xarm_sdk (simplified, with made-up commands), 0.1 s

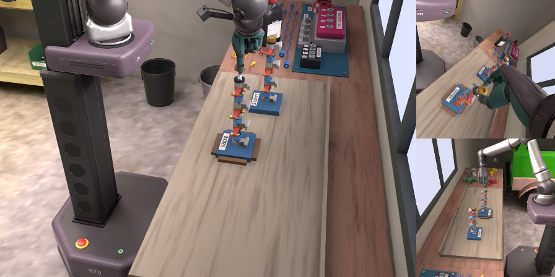R 483 -133 305, 0 0 -100, -16 99 0, 12, tips 14 29 124, 15 65 125, 7 45 63, -10 43 56, -22 42 51. Base. Camera 662 -1207 864, -19 78 -59, 97 24 0
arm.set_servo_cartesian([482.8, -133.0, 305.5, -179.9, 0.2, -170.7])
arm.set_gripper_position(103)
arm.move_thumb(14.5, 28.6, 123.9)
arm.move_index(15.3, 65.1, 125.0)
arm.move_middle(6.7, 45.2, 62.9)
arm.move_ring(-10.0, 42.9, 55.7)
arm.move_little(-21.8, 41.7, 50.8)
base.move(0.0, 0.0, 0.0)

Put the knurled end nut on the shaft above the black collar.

arm.set_servo_cartesian([482.7, -124.5, 297.7, -179.9, 0.1, -169.1])
arm.set_gripper_position(0)
arm.move_thumb(16.0, 41.0, 120.7)
arm.move_index(16.7, 53.5, 121.5)
arm.move_middle(6.7, 44.6, 62.8)
arm.move_ring(-10.1, 43.2, 55.5)
arm.move_little(-21.1, 40.8, 51.4)
